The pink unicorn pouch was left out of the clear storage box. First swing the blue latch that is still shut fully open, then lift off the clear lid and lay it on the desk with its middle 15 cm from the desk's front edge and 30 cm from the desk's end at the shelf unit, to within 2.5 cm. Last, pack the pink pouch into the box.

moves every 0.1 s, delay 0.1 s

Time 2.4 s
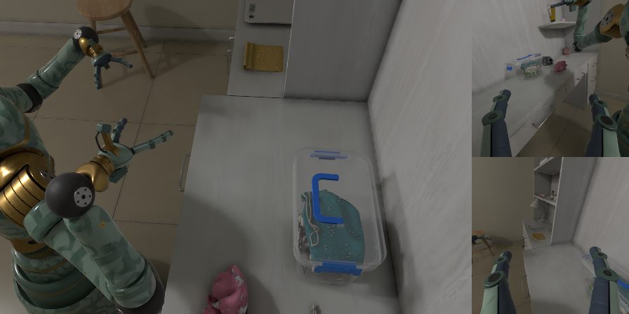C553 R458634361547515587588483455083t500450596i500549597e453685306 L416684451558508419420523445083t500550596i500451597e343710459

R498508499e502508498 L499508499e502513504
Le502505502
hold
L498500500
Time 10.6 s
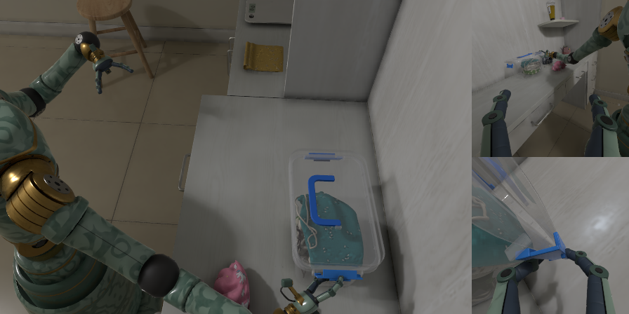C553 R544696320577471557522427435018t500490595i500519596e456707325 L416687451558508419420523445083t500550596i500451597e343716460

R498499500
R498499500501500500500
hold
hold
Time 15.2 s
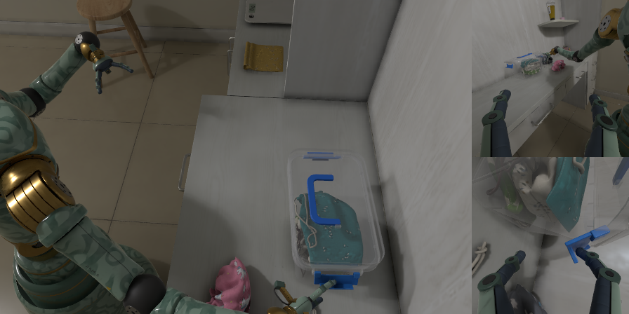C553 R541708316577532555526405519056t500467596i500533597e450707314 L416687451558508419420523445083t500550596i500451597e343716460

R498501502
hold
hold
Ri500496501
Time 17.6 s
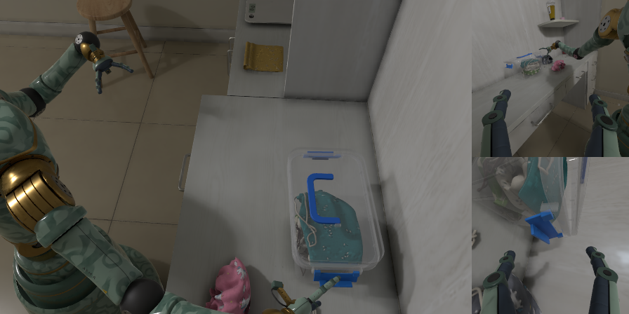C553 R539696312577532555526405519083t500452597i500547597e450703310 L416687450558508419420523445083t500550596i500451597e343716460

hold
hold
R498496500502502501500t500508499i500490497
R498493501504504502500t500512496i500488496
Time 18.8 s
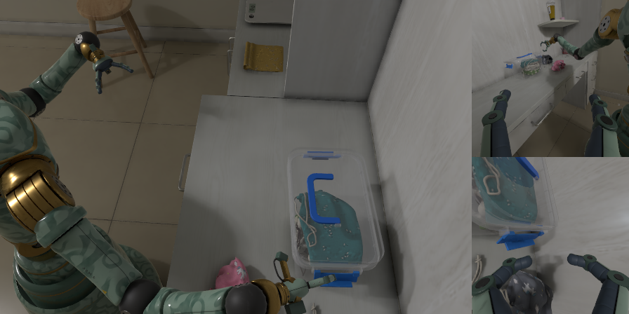C553 R537683314586537536545413482032t500478585i500521585e450703310 L416687451558508419420523445083t500550596i500451597e343716460

R496482506511514508500t500504499i500494498
R496486509511514508500t500509496i500485493
R495492513511513508500t500515492i500479486
R493496517510513508500t500496502i500504503
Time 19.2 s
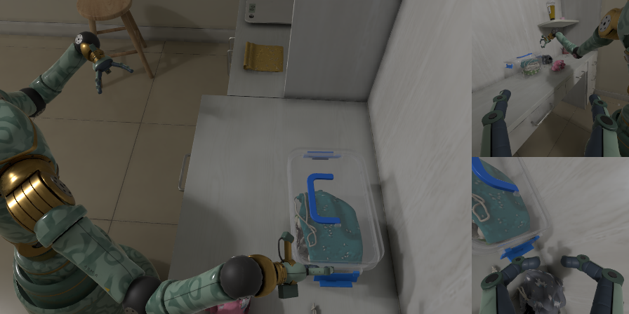C553 R536677317587543524550423459013t500487582i500511580e452701310 L416687451558508419420523445083t500550596i500451597e343716460

R493498520510513508500i500511507
R493500521511513508500
R493500521511514508500t500496501
R493500522511514508500
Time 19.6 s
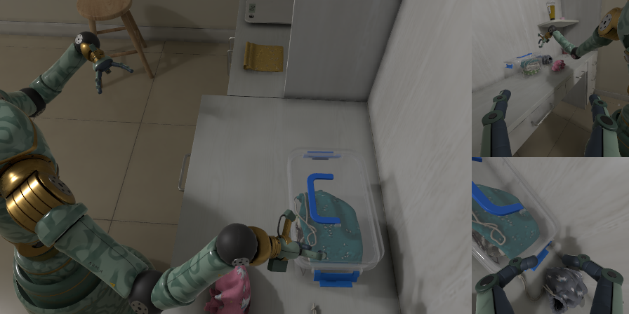C553 R534677326585551515548438438025t500482585i500517585e454701313 L416687451558508419420523445083t500550596i500451597e343716460

R493500521510513508500
R493500521510513508500
R493500521511513508500
R494500521511513508500
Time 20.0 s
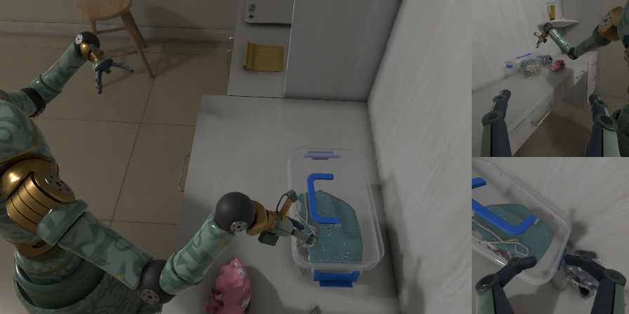C553 R531678335580560506540454421027t500481584i500518585e457700319 L416687451558508419420523445083t500550596i500451597e343716460

R494500520510513508500
R495501519510513508500
R500502515511514508500
R504503510511514508500
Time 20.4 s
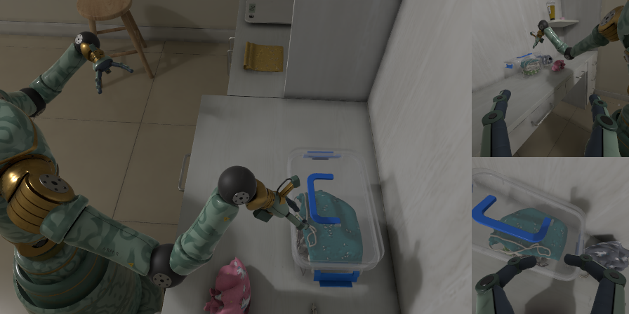C553 R529678344573569501527472408027t500481584i500518585e461698326 L416687451558508419420523445083t500550596i500451597e343716460

R509503505510513508500
R512504501510513508500
R513504499510512508500
R512504499509511507500
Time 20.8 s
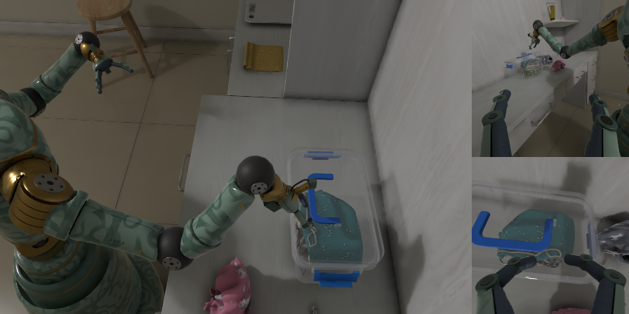C553 R534681346563578499510490401027t500481584i500518585e465694334 L416687451558508419420523445083t500550596i500451597e343716460

R509503499507509505500
R505502500504506503500
R502500500
R500499500501501500500
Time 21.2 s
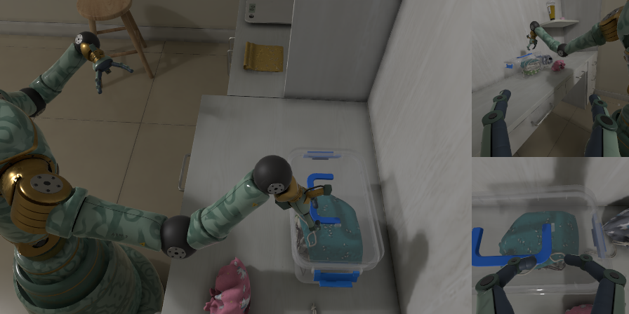C553 R538682346557582499499499400027t500481584i500518585e467690338 L416687451558508419420523445083t500550596i500451597e343716460

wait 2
R498499499
R499499499
R503503500
R508507501
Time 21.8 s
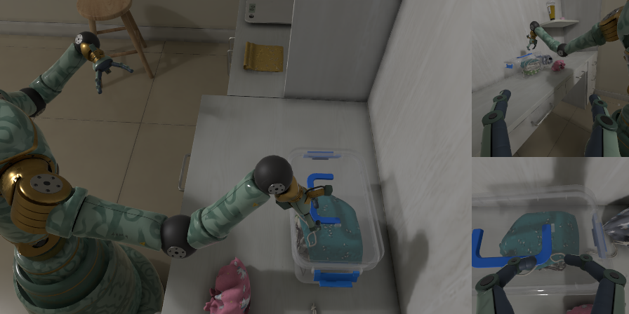C553 R538682346557582499498500400027t500481584i500518585e467690338 L416687451558508419420523445083t500550596i500451597e343716460

R513511502
R515513503500500501500
R510512502
R504510501
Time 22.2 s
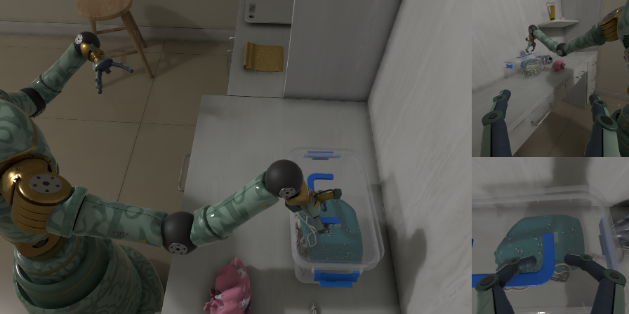C553 R543687346557582499498500400027t500481584i500518585e468688340 L416687451558508419420523445083t500550596i500451597e343716460

R500507500
R499504500
R499502500
hold
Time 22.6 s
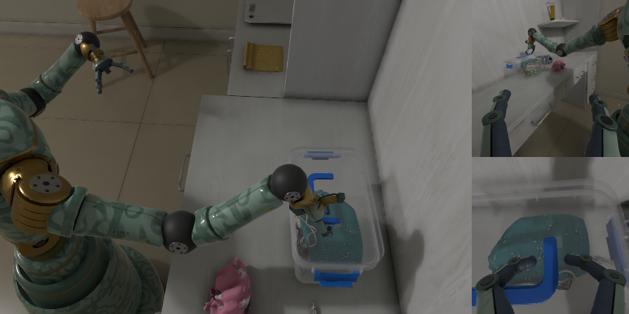C553 R545691347556583499498500400027t500481584i500518585e468689340 L416687451558508419420523445083t500550596i500451597e343716460

hold
hold
hold
Rt500506500i500495500
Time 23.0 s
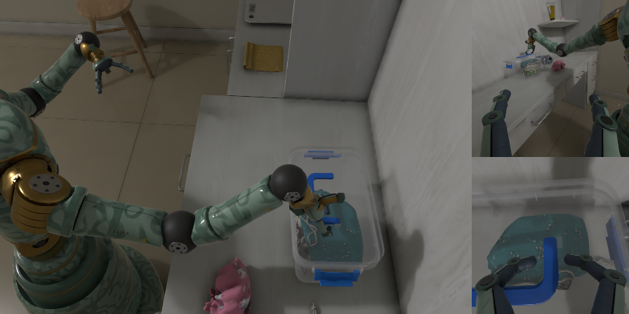C553 R545691347557582499498500400026t500481584i500518585e468689340 L416687451558508419420523445083t500550596i500451597e343716460

hold
Ri500495500
Ri500495500
Ri500495500
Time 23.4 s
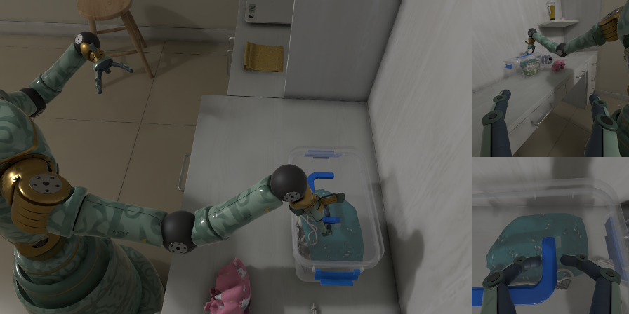C553 R545691347556583499498500400017t500486584i500514584e468689340 L416687451558508419420523445083t500550596i500451597e343716460

Rt500502500i500495500
Rt500503500i500495500
R498501499t500501500i500498499
Rt500508495i500487491
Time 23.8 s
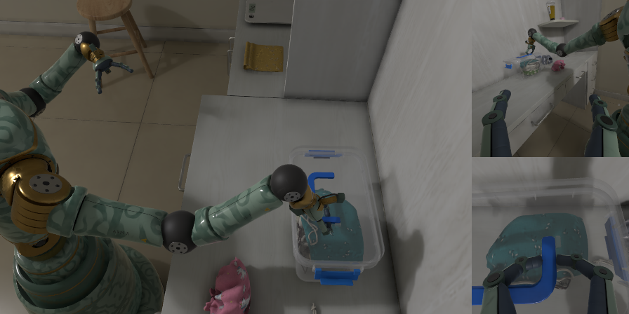C553 R545691347557582499498500400011t500488584i500510585e468689340 L416687451558508419420523445083t500550596i500451597e343716460

R499500499t500514490i500480482
Rt500516487i500477477
R499500500i500477478
Rt500516489i500477480
Rt500517487i500476477
Ri500476476
R499501499
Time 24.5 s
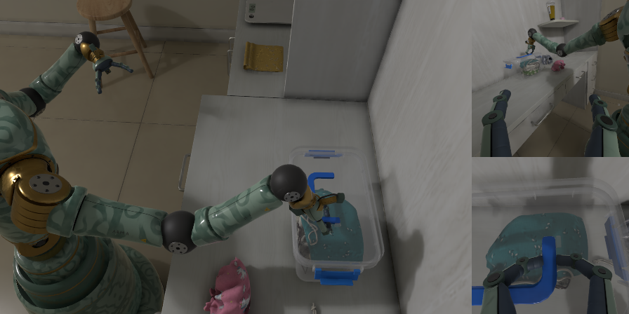C553 R545691347557582499498500400010t500489584i500510584e468689340 L416687451558508419420523445083t500550596i500451597e343716460

hold
R499498500
R499496499
R497491499t500516487i500476477
R493482499t500512491i500480483
R490478500t500509494i500485489
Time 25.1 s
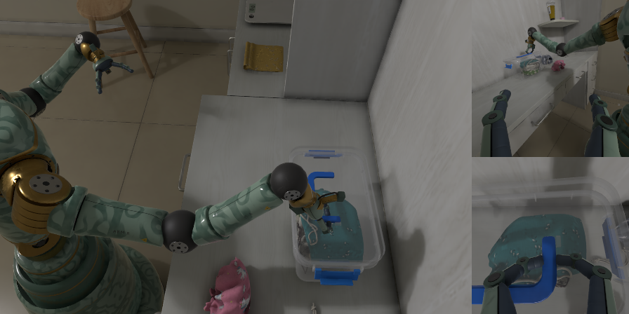C553 R544688347556583499498499400010t500489584i500509585e468689340 L416687451558508419420523445083t500550596i500451597e343716460

R490480500
R492486500t500511493i500483487
R496492500t500513491i500480484
Rt500514489i500479481
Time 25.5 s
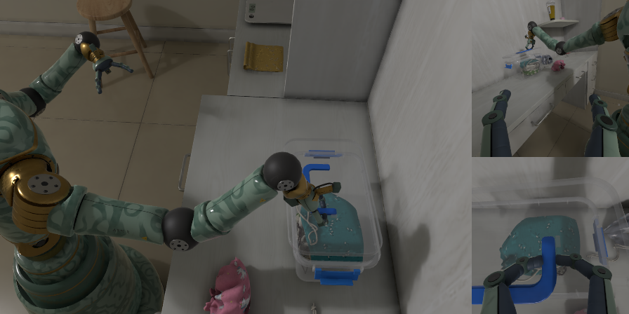C553 R541681347556583499498500400010t500489584i500509585e469686340 L416687451558508419420523445083t500550596i500451597e343716460

Rt500516487i500477478
Rt500517485i500476475
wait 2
Re500502511
Re500502525
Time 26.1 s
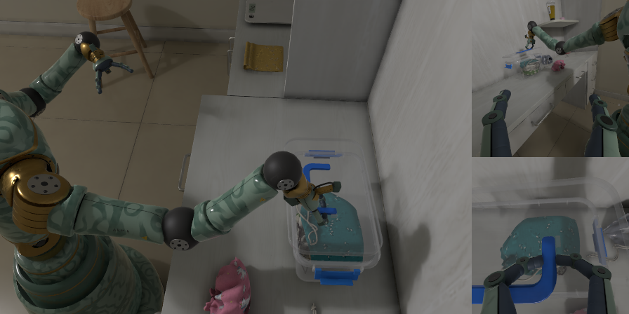C553 R541681347556583498498499400010t500489584i500509585e469686340 L416687451558508419420523445083t500550596i500451597e343716460

R498498500e500500532
Re499497533
Re498493532
Re497489531
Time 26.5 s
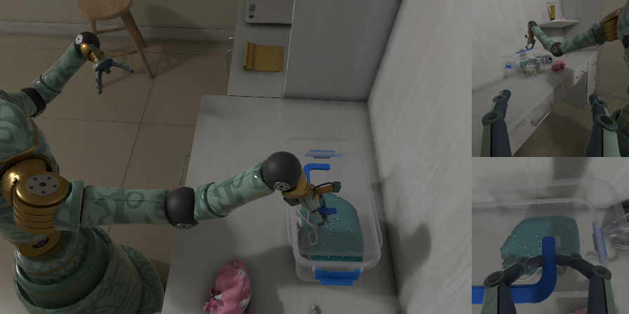C553 R541681347556583499498500400010t500489584i500509585e469686352 L416687451558508419420523445083t500550596i500451597e343716460

Re497486529
Re496483528
Re495479527
R497499500e494480523
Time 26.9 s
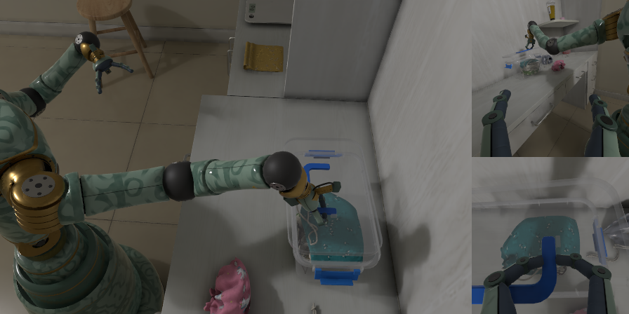C553 R541681347556583499499500400010t500489584i500509585e467680365 L416687451558508419420523445083t500550596i500451597e343716460

R493499504e494490518
R487499509500501500500
R479500517
R471500525501501500500
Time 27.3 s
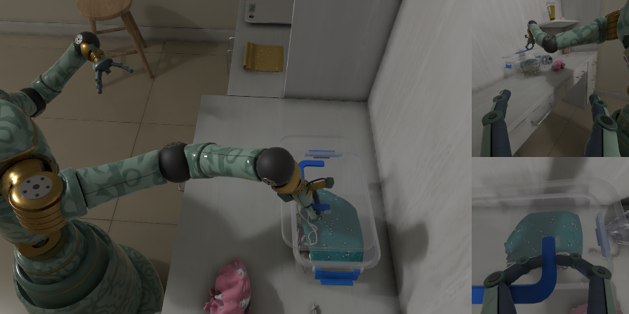C553 R537681350556583498498499400010t500489584i500509585e465676374 L416687451558508419420523445083t500550596i500451597e343716460

R465500530501501500500
R461499533
R460499534501501500500
R460500534501502500500
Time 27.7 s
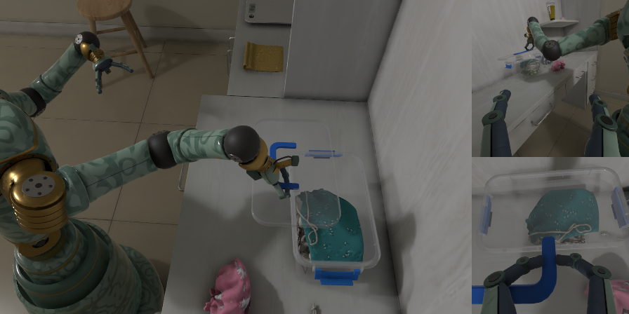C553 R522682364556583498497500400010t500489584i500509585e455682388 L416687451558508419420523445083t500550596i500451597e343716460

R461501533
R461501533e467514522
R461500533501501500500e466513519
R463502532e470519511
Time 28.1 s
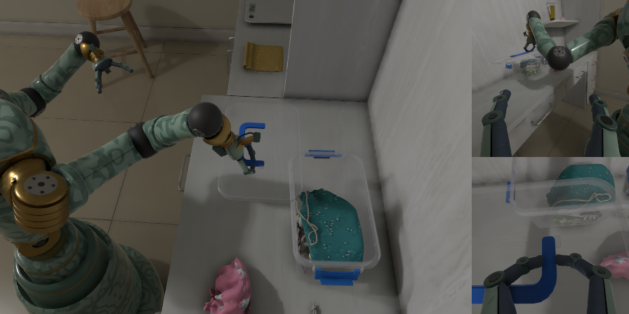C553 R505682379557582498495501400010t500489584i500509585e441688400 L416687451558508419420523445083t500550596i500451597e343716460

R468508528501501500500e478528500
R475517521e484533493
R484528513e485534490
R492536506e485535486
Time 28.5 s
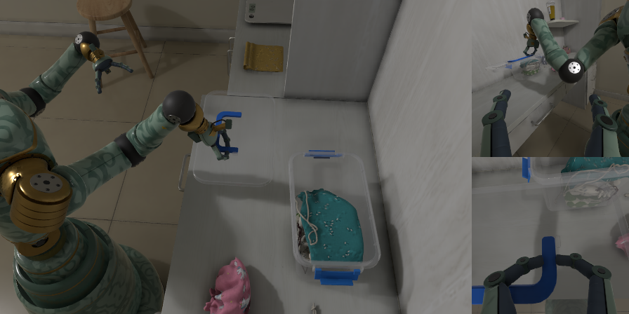C553 R492688390557582498494502400010t500489584i500509585e430699401 L416687451558508419420523445083t500550596i500451597e343716460

R497542501e487537478
R500545499e490539470
R502545498e491535468
R504543498e492529470
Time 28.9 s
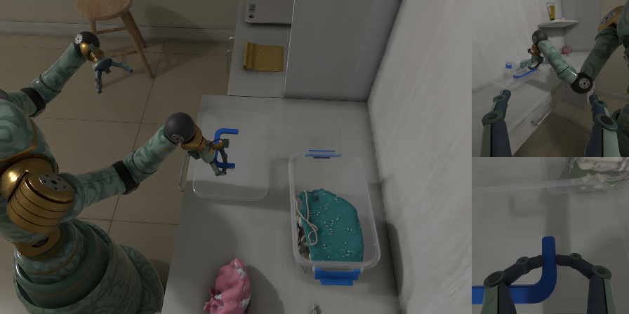C553 R491707392557582498494502400010t500489584i500509585e424716392 L415687451558508419420523445083t500550596i500451597e343716460

R507539499e494521475
R509533499e495514483
R508525499e497508489
R506519499e500506489
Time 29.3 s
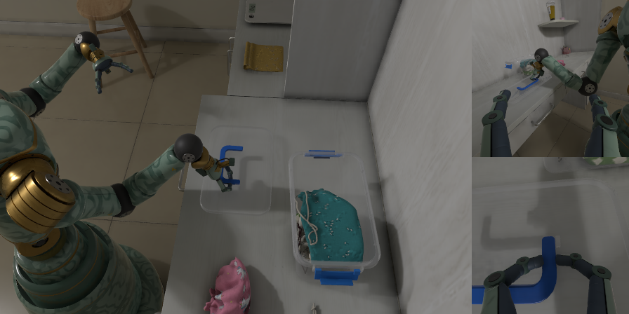C553 R494723392557582498494502400010t500489584i500509585e421725381 L416687451558508419420523445083t500550596i500451597e343716460

R503513498e502506489
R501508498e501504492
R500505499e501502496
R500502499
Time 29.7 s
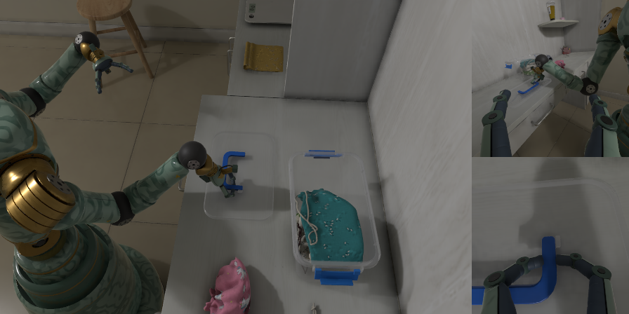C553 R495729391557582498494502400010t500489584i500509585e421728376 L416687451558508419420523445083t500550596i500451597e343716460

R500501499
hold
hold
R500499499
hold
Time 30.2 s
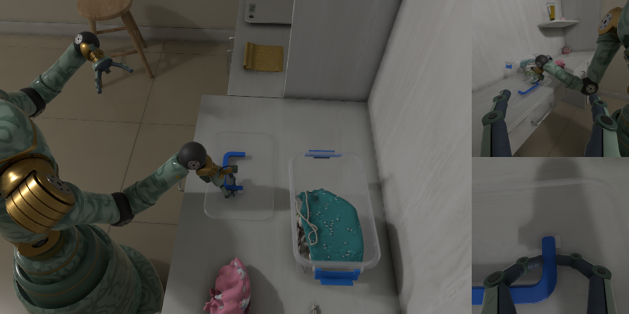C553 R495729392557582498494502400010t500489584i500509585e421728376 L415687451558508419420523445083t500550596i500451597e343716460

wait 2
Rt500514488i500478481
Rt500506496i500490494
Rt500499500i500501500
Rt500497500i500503500
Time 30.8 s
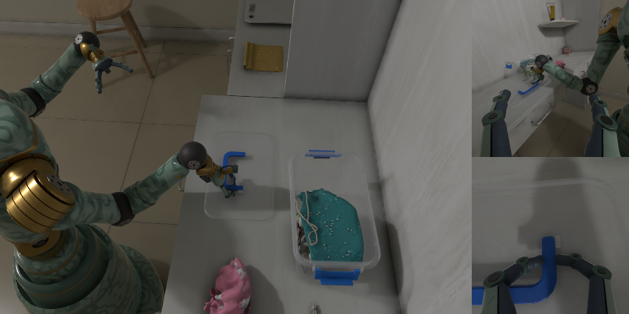C553 R495729392557582498494502400010t500489584i500509585e421728376 L416687451558508419420523445083t500550596i500451597e343716460

Rt500495500i500505500
Rt500494500i500507500
Rt500497500i500505500
Ri500503500
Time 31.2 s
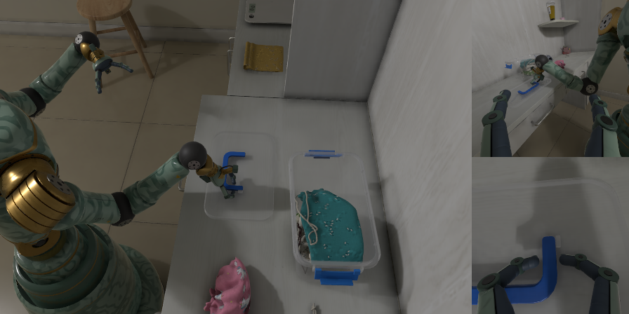C553 R495729392557582498494502400021t500483584i500515585e421728376 L416687451558508419420523445083t500550596i500451597e343716460

Ri500501500
Rt500501500
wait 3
R500500499
R501500498
hold
R500500498
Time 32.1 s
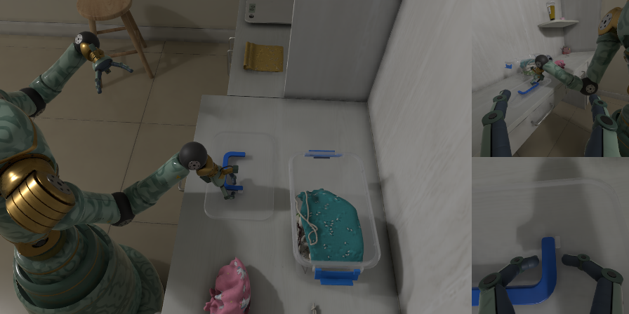C553 R496729391557582498494502400022t500484584i500516585e421728376 L415687451558508419420523445083t500550596i500451597e343716460

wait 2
R499498499t500495500i500506501
R498494499t500486502i500520504
R498486495t500482508i500529511
R499478489t500475511i500526510
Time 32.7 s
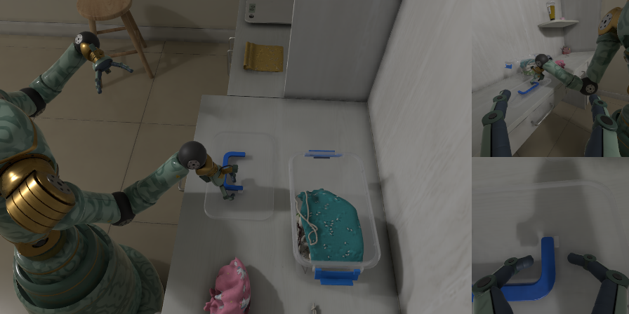C553 R495727391557582498494502400042t500475586i500527588e421728376 L416687451558508419420523445083t500550596i500451597e343716460

R499470481t500479508i500515506
R498466474500499500500i500506502
R497469471499496500500
R498475470497493501500e517493498
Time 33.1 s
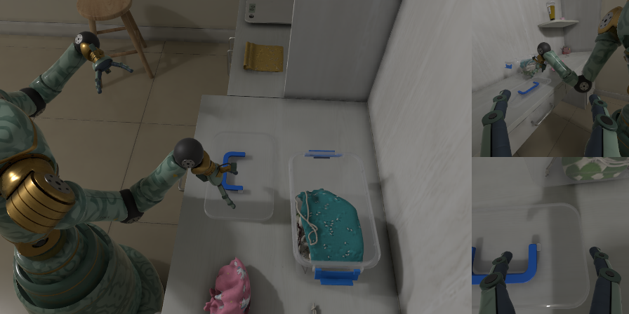C553 R495714382557582499495502400083t500451596i500549597e427726377 L416687451558508419420523445083t500550596i500451597e343716460

R498484471496489501500e513493501
R498492472495486502500e507491509
R499496473494485503500e504487517
R499496474493484502500e506482521
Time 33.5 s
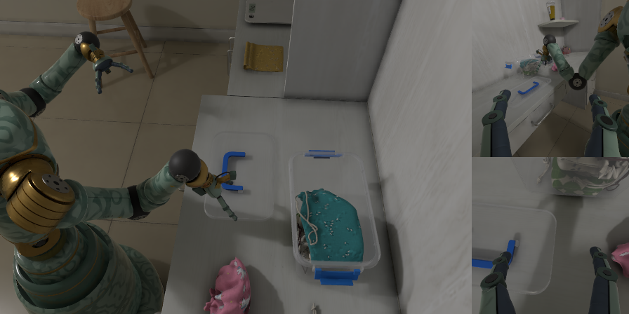C553 R494708370555584503513495401083t500450596i500549597e433723377 L416687451558508419420523445083t500550596i500451597e343716460

R498497473493483502500e509480520
R498497473493483502500e512477518
R498497473493483502500e515474515
R498497474493483503500e518473511
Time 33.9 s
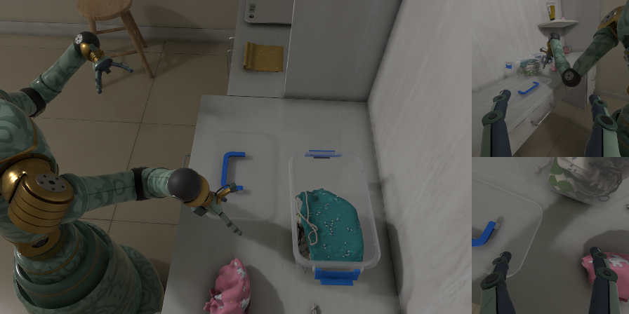C553 R493707359551586508537486408083t500450596i500549597e437714386 L416687451558508419420523445083t500550596i500451597e343716460

R498497474494484503500e520472507
R498497473494484502500e521473502
R498496473493483502500e521475498
R498496473493483502500e521476494
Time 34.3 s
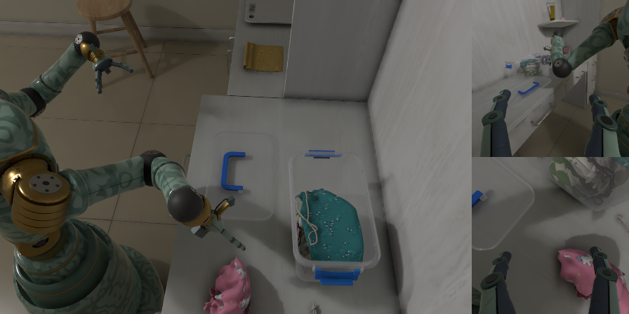C553 R492706348545589512559480422083t500450596i500549597e445702389 L416687451558508419420523445083t500550596i500451597e343716460

R498497474494483502500e520478491
R498497474494483503500e519481488
R498497473493484503500e518483485
R498496473493484502500e516485484
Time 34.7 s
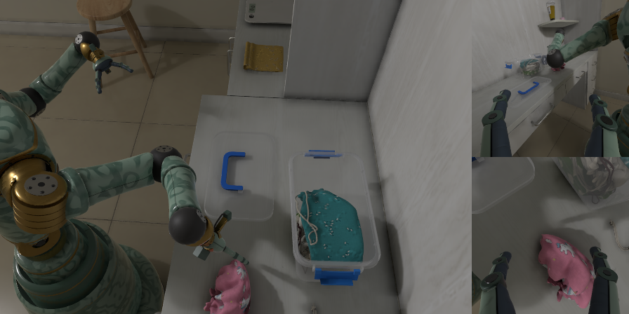C553 R492705336538591514578477441083t500450596i500549597e455692385 L416687451558508419420523445083t500550596i500451597e343716460

R498496474494483502500e515487483
R498497474494483502500e514489482
R498497475494485502500e512492482
R498497478494486502500e509493483
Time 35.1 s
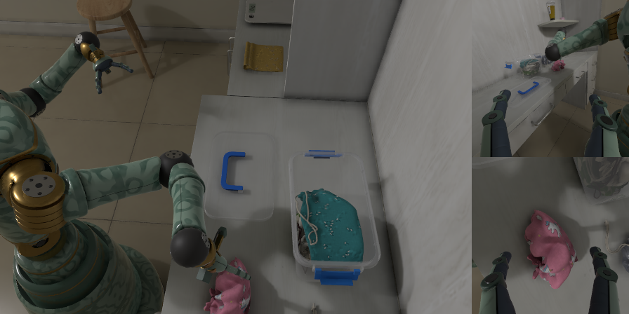C553 R491704325532594513590475465083t500450596i500549597e462686377 L416687451558508419420523445083t500550596i500451597e343716460

R498497483496489501500e506494488
R498498489498493501500e504495493
R499499495e502497498
R499499498499499500500
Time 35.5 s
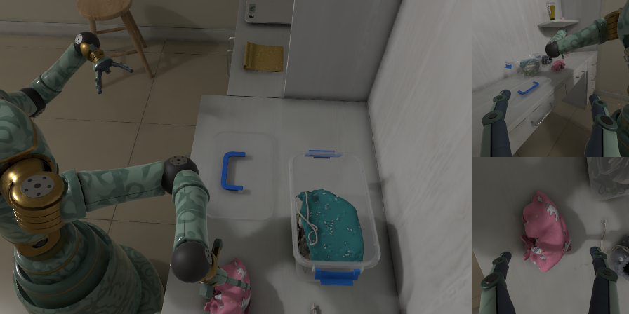C553 R491703319528595513595475479083t500450596i500549597e465683371 L416687451558508419420523445083t500550596i500451597e343716460

R499499499
hold
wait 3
R499500501
hold
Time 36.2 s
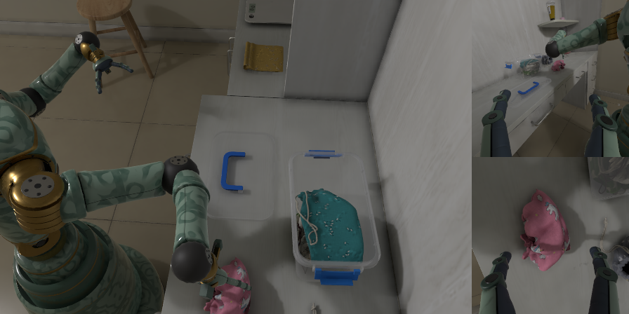C553 R491703318528595512595475480083t500450596i500549597e465683370 L416687451558508419420523445083t500550596i500451597e343716460

R499499500
hold
hold
R499507499500502500500e498498506
R499515500500504500500e497494509
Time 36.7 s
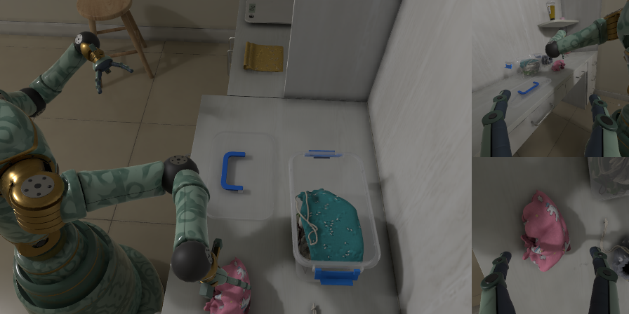C553 R491704319528595512595475479083t500450596i500549597e465683371 L416687451558508419420523445083t500550596i500451597e343716460

R500523501500504500500e497491510
R502530501500503500500e497492510
R504531502e498495506
R504529502
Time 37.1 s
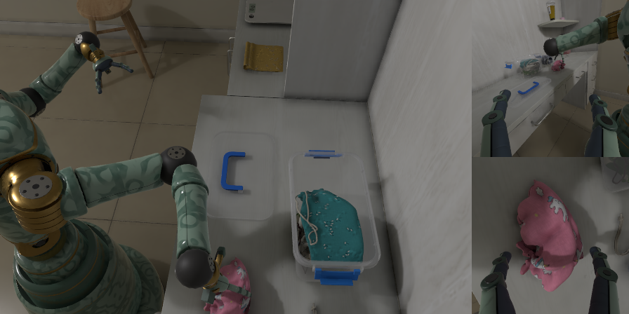C553 R491715319528595511593475475083t500450596i500549597e464680375 L416687451558508419420523445083t500550596i500451597e343716460

R503522501
R502514500
R501507500
hold
